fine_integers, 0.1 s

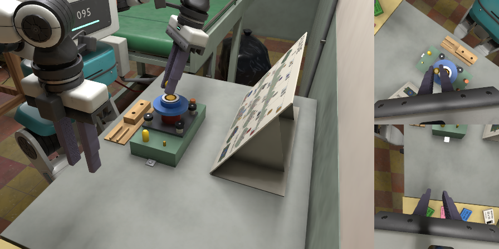R 469 -321 188, 0 0 -100, 99 17 0, 35. L 439 -10 186, -19 -28 -94, -83 55 1, 17. Base. Camera 836 -555 577, -42 68 -61, 84 54 2
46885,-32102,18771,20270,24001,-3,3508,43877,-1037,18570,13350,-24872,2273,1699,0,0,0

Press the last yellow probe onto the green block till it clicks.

46869,-32080,18746,20277,24010,9,3508,45905,-5205,17037,15212,-23949,2702,0,-5,0,0
